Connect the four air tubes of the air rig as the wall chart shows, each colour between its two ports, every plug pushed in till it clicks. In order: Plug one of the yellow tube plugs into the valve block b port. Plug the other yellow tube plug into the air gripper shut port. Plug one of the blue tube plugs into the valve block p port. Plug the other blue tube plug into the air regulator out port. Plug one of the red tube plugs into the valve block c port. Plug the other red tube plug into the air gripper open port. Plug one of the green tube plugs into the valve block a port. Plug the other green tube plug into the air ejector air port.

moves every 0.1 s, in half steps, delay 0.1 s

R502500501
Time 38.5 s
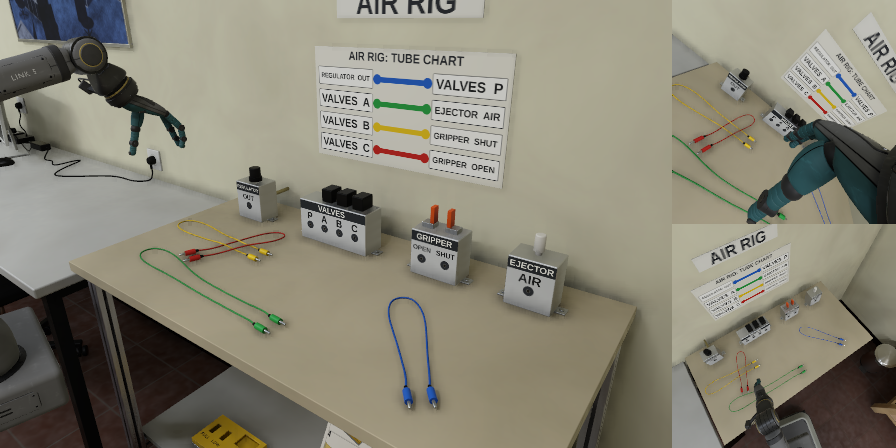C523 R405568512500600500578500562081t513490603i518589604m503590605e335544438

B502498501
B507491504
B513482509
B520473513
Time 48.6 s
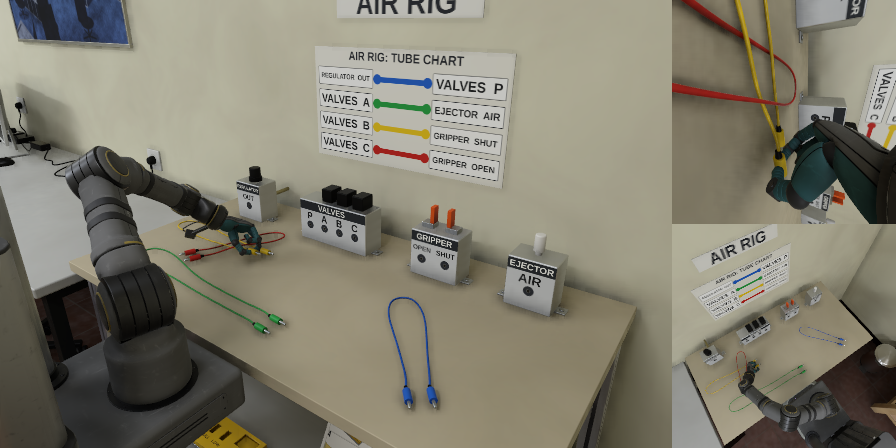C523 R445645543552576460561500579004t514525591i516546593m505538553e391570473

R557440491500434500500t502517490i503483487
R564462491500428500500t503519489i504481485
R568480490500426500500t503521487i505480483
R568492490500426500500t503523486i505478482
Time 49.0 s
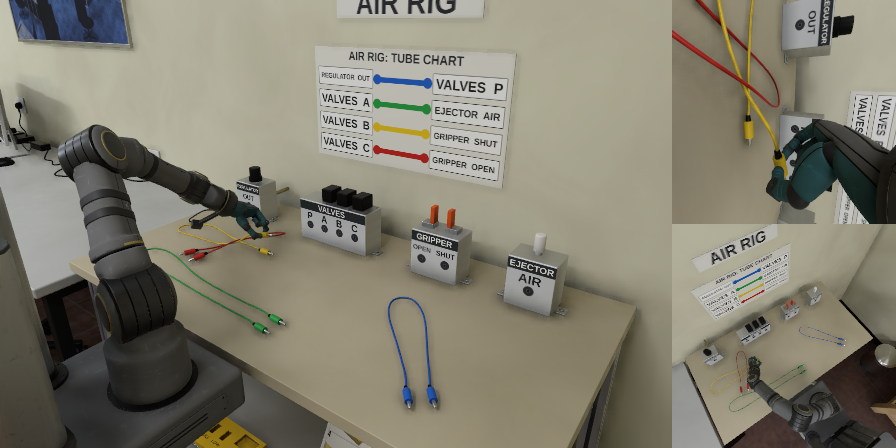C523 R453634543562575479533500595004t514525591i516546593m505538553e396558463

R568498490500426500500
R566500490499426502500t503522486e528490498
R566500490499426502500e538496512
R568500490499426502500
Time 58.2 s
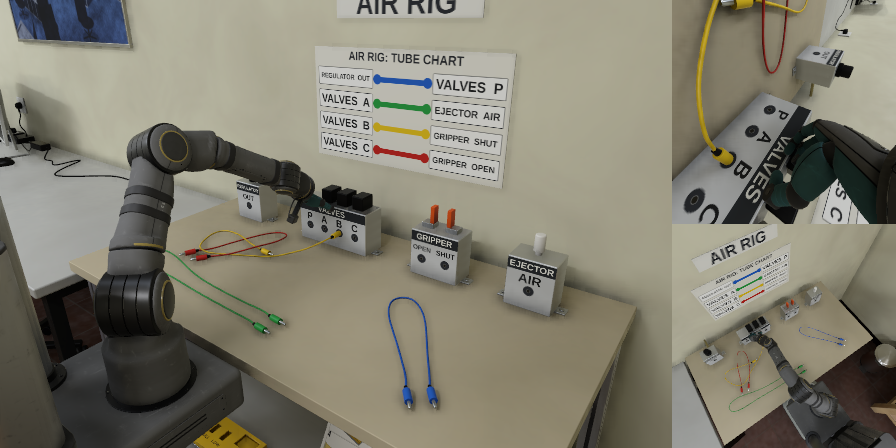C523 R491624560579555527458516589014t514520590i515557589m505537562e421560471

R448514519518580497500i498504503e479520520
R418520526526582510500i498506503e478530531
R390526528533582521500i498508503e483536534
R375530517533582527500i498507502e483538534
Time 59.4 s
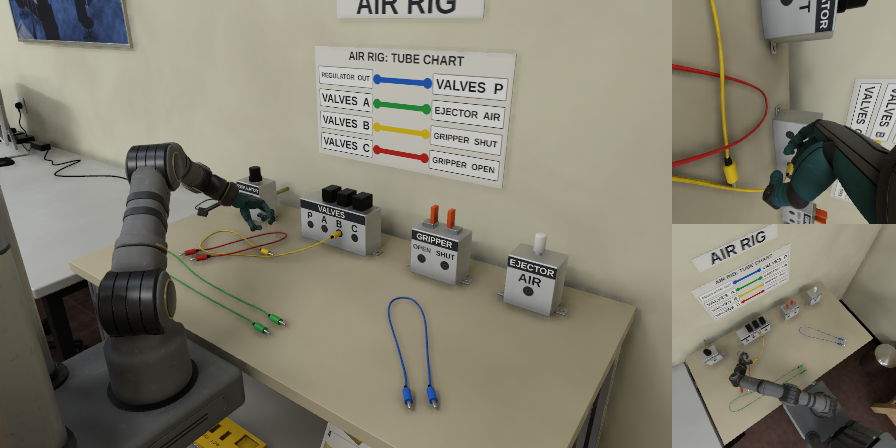C523 R451635557555574461560498580015t514520590i514559592m505537562e414571480

hold
R499500497
hold
hold
R503504497
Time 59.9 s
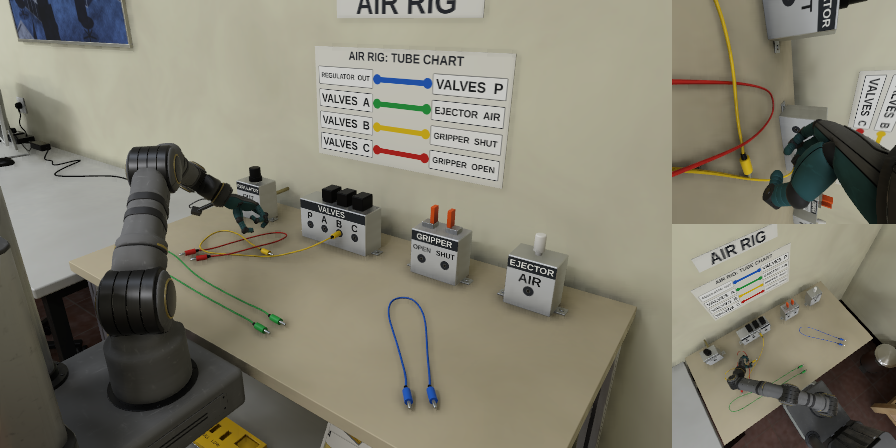C523 R446636555549576456567500574015t514520590i514558591m505537562e414571481

R506508496
R511516493
R514520490500502500500
R514524488
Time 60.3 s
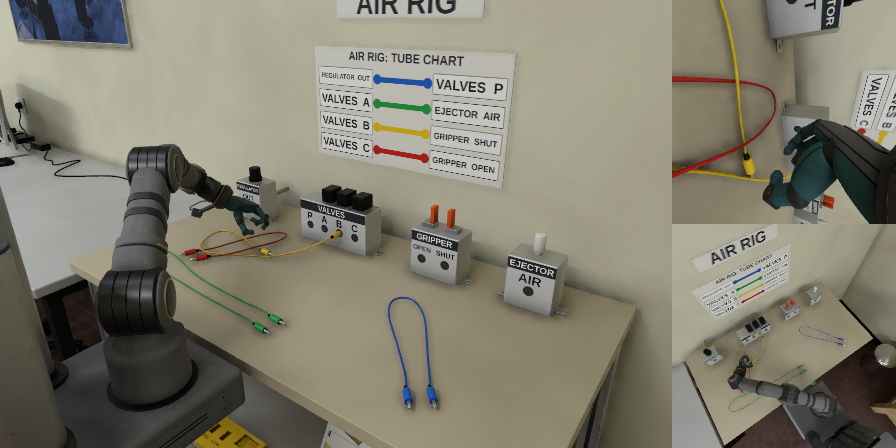C523 R447638555549576456567500575015t514520590i514558591m505537562e414571481

R514526488
R514526488
R514526488
R512522489
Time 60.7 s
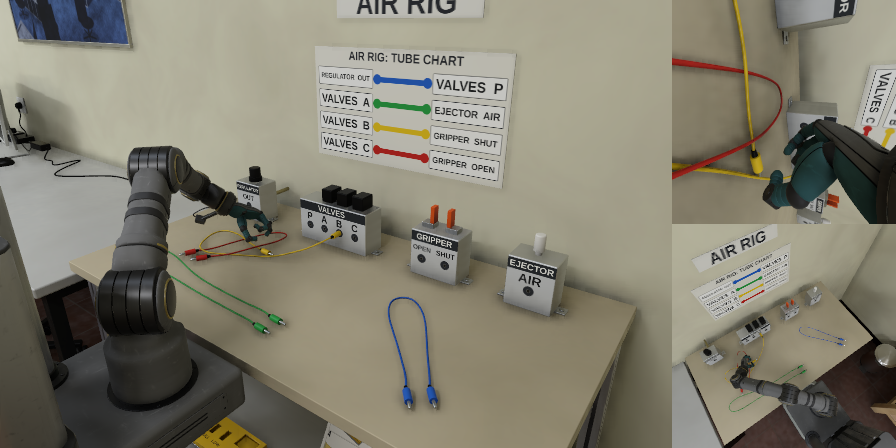C523 R449642553549575456567500574015t514520590i514558591m505537562e414572481

R511520491
R509520492
R506522494
R506526496
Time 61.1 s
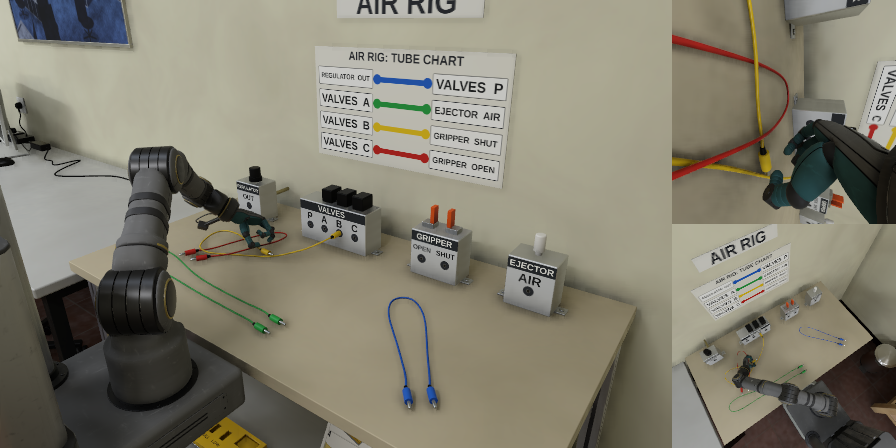C523 R450645552549575456567500574015t514520590i514558591m505537562e414572482

R505530497
R505528497
R503526497
R503520497
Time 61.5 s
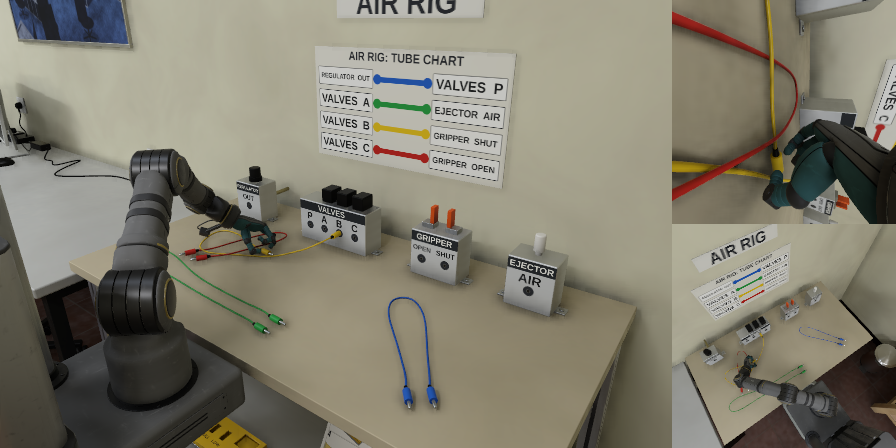C523 R451650551549575456567500574015t514520590i514558591m505537562e414574483

R503514499
R503510499
hold
hold
R504502499t503499502
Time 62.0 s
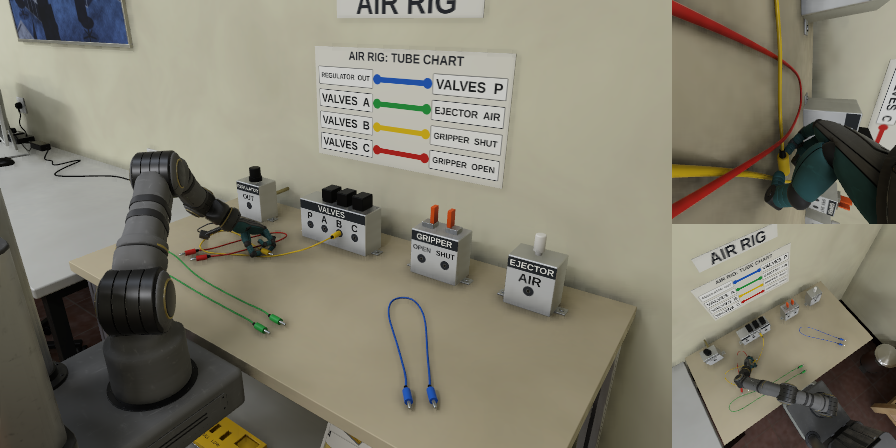C523 R450651551548576456567500574015t512520589i514559591m505537562e414575483

R504496499t502501501i500498500
Rt503504501i501495500
hold
Rt502504500i501495500
R503500499t501503500i500495500
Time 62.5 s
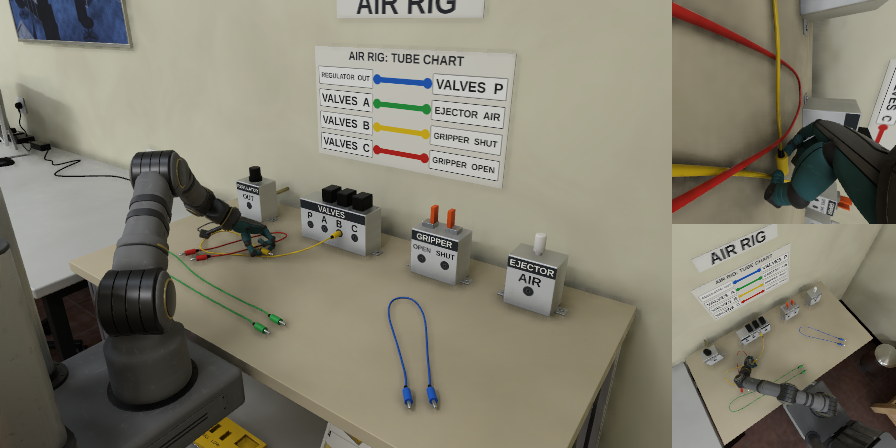C523 R451651551548575456567500574011t513522590i515555591m505537562e414574483

R503500499t501503500i500495500
Rt501503500i500495500
Rt501504500i500495500
Rt501502500i500500501
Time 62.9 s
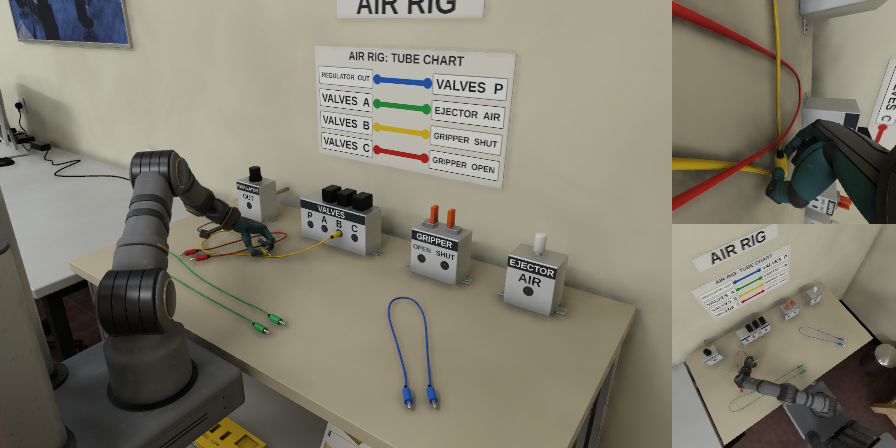C523 R451651551548575456567500574006t514524591i515549592m505537562e414574483

Rt502508497i502492496m500500499
Rt503517491i504484489m500500497
Rt504523486i505479484
Rm500500497
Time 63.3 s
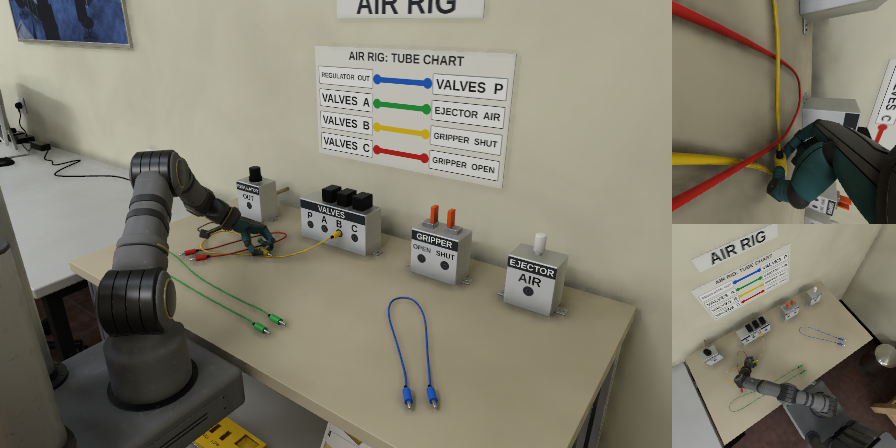C523 R451651551548575456567500574004t514526591i516548592m506537561e414574483

Rm500500497
Rt504523485i505479484
Rt504524485m500500497
hold
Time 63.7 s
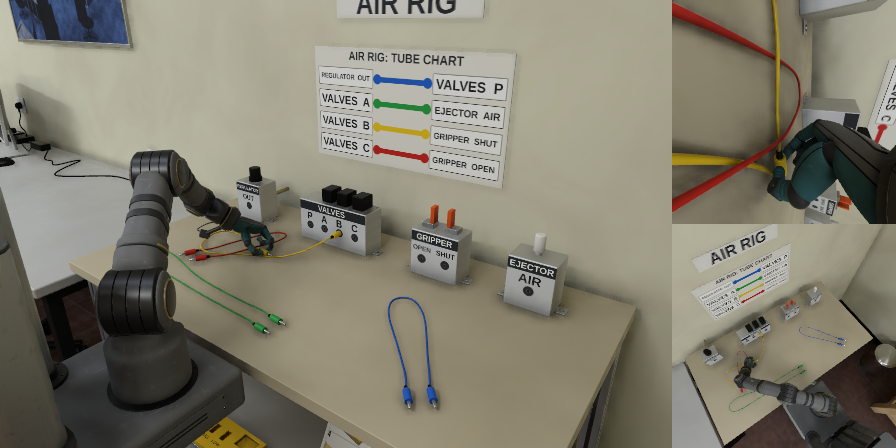C523 R450651551548575456567500574004t513526591i515548592m506537557e414574483

Ri505478483m500500498
Rm500500498
R503494499
R503482499
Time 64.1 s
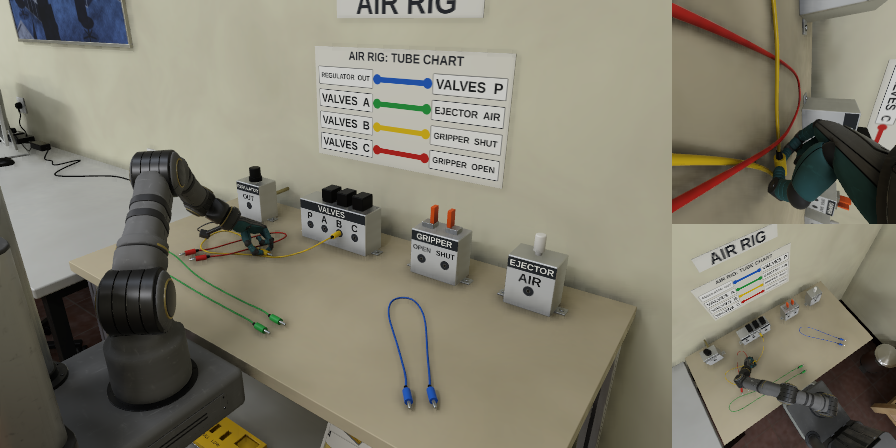C523 R451651551548575456567500574004t513526591i516548593m506537554e414574483

R503464499t505524484i505477482m500501498
R503444499
R503426499
R503410499
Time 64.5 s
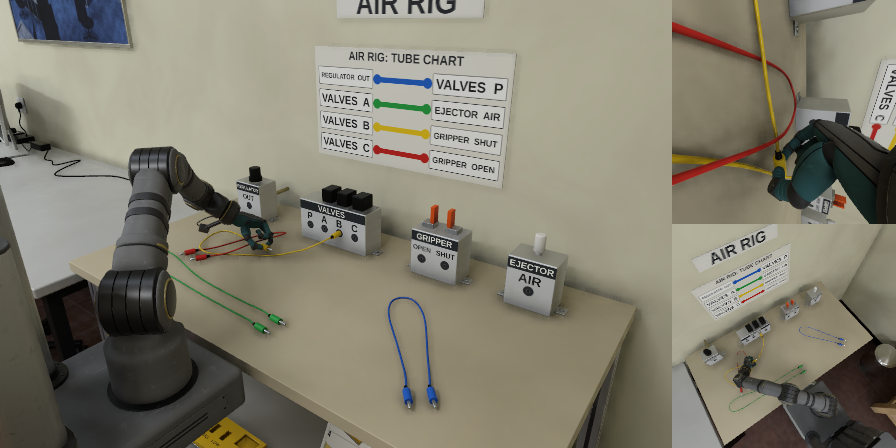C523 R451645551549575456567500574004t513526592i516547593m506538552e414572482

R501408498
R501416498
R503436499
R503460499
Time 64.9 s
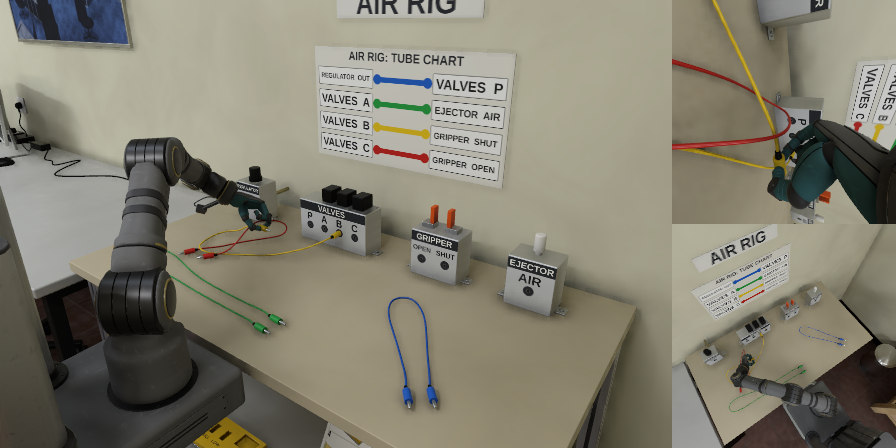C523 R451632551549576456567500574004t513526592i516547593m506538552e415567478

hold
hold
hold
hold
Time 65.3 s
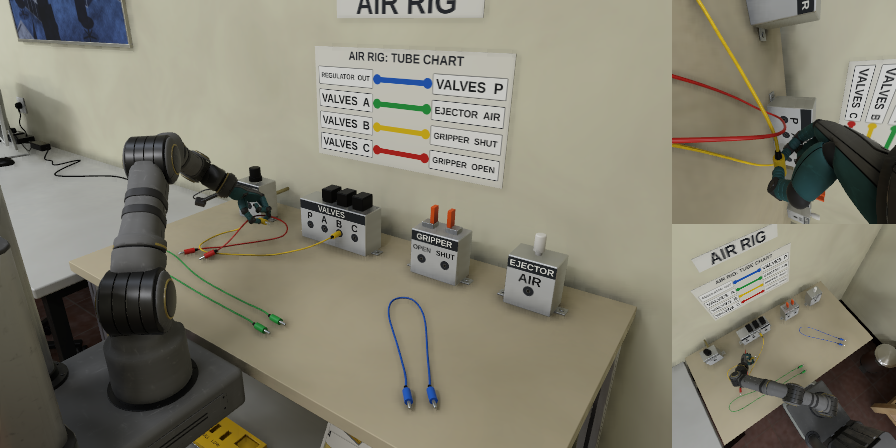C523 R451628551548575456567500574004t513526592i516547593m506538552e415566477

hold
hold
hold
B500499500
B500493500
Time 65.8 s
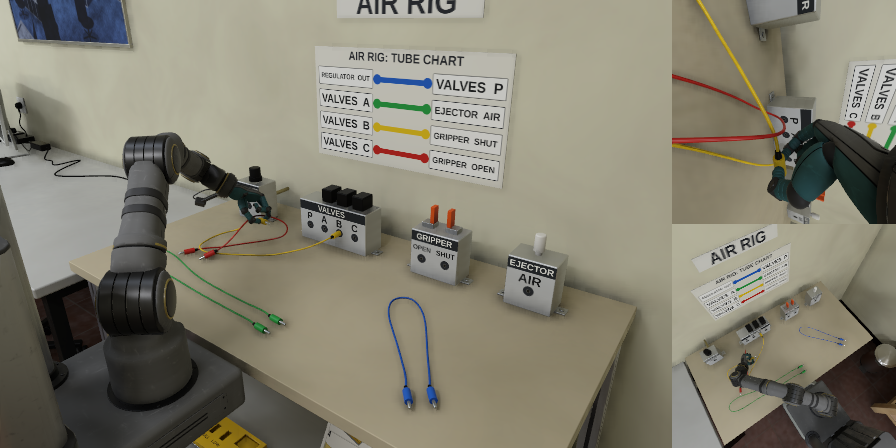C523 R451628551549575456567500574004t513526592i516547593m506538552e415566477

B500483500
B500470500
B500457500
B500446499
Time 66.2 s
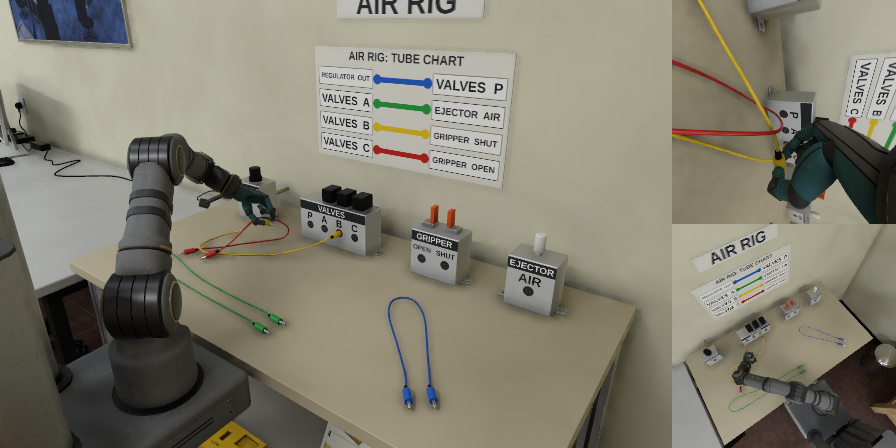C523 R455628547549575456567500574004t514526592i516547593m506538552e420565473

B500438499
B500433499
B499431500
B499431499
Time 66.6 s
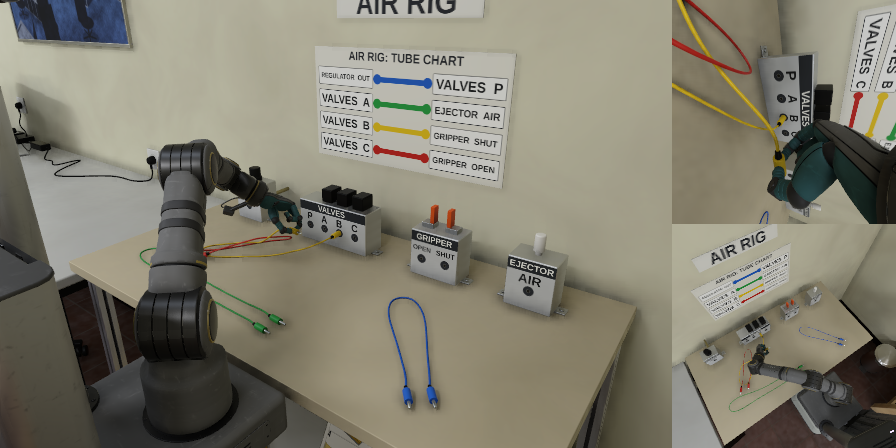C523 R475628533548575456567500574004t514526592i516547593m506538552e439565458

B500433499
B500438499
B500446500
B500457500
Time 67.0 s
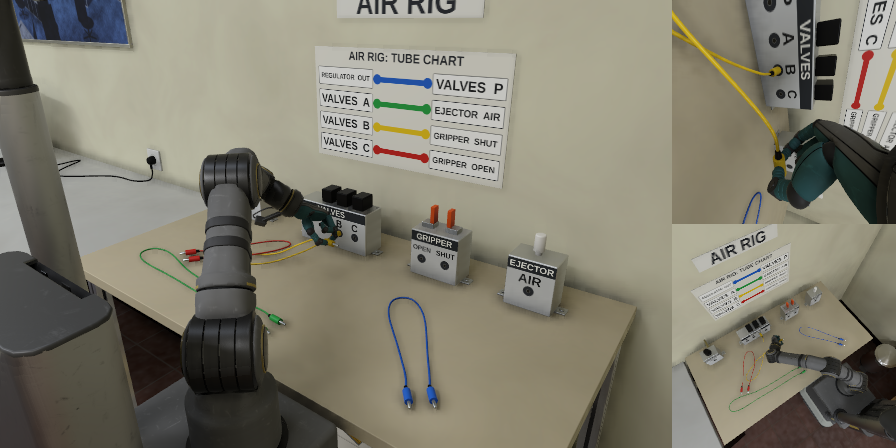C523 R493628517548575456568500574004t514526592i516547593m506538552e460566441

B500469500
B500482500
hold
hold
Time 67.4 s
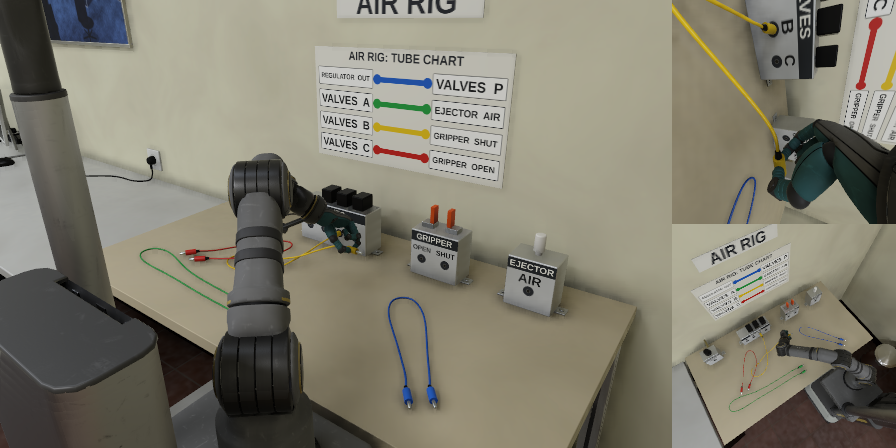C523 R507628507548576456568500574004t514526592i516547593m506538552e470566433

hold
hold
hold
R521502492500486500500
